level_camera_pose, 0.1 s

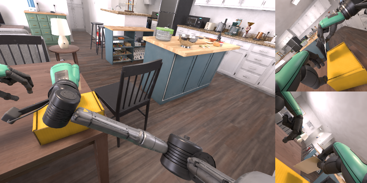R -221 246 390, -15 66 74, -41 -72 56, 0, tips 13 42 124, 24 51 126, 9 53 124, -10 43 56, -22 42 51. L -363 283 344, 29 91 28, -68 41 -61, 30, tips 15 -25 124, 24 -69 126, 6 -70 125, -9 -40 66, -21 -39 60. Base. Head -25 20. Camera 1192, 6 56 83, 99 -11 0
R445562347485566574459428556000t500500500i500500500m500500500r500500500l500500500 L409571336529591528432541439030t500500500i500500500m500500500r500500500l500500500 B500500500 E500500

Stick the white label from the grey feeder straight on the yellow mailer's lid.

Rt502522490i497491496m496486491r500499500l501499500
